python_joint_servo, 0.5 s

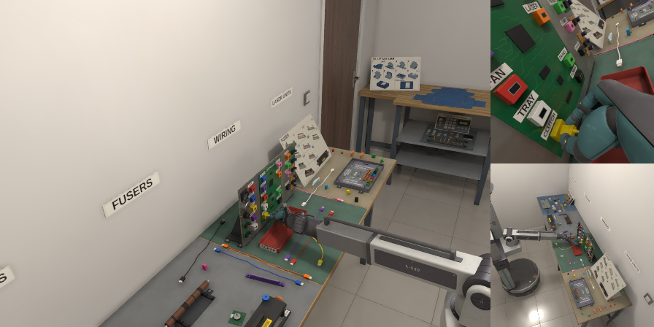R joints 21 81 190 -54 -28 144, 837 -368 919, 91 -8 -40, -15 -98 -14, 0, tips 13 31 121, 17 55 121, 7 33 70, -8 29 64, -17 31 57. Torso joints 601. Base. Camera 378 980 1964, 34 -81 -47, -93 -36 -6
arm.servo_j([0.370, 1.419, 0.190, -0.950, -0.487, 2.507])
arm.gripper.move(0.000)
arm.move_thumb(0.013, 0.031, 0.121)
arm.move_index(0.017, 0.055, 0.121)
arm.move_middle(0.007, 0.033, 0.070)
arm.move_ring(-0.008, 0.029, 0.064)
arm.move_little(-0.017, 0.031, 0.057)
torso.move(0.601)
base.move(0.000, 0.000, 0.000)

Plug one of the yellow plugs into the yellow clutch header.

arm.servo_j([0.370, 1.419, 0.186, -0.950, -0.487, 2.506])
arm.move_thumb(0.016, 0.041, 0.119)
arm.move_index(0.019, 0.044, 0.117)
arm.move_middle(0.007, 0.033, 0.071)
arm.move_ring(-0.008, 0.030, 0.064)
arm.move_little(-0.016, 0.031, 0.057)
